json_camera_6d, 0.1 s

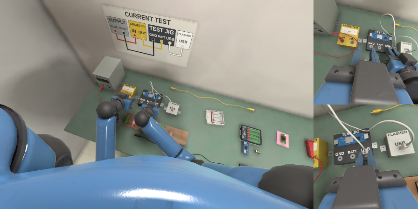R -15 8 819, 22 -26 94, 95 28 -15, 15. L -149 -34 739, 23 -26 94, 95 28 -15, 28. Base. Camera 782, 0 -47 -88
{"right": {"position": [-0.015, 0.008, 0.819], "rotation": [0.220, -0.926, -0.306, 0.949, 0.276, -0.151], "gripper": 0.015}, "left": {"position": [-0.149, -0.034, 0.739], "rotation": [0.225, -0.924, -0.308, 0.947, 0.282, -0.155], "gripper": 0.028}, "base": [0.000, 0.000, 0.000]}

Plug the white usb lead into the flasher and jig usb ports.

{"right": {"position": [-0.016, 0.007, 0.818], "rotation": [0.220, -0.926, -0.307, 0.949, 0.276, -0.151], "gripper": 0.028}, "left": {"position": [-0.149, -0.034, 0.739], "rotation": [0.225, -0.924, -0.308, 0.947, 0.282, -0.155], "gripper": 0.028}, "base": [0.000, 0.000, 0.000]}
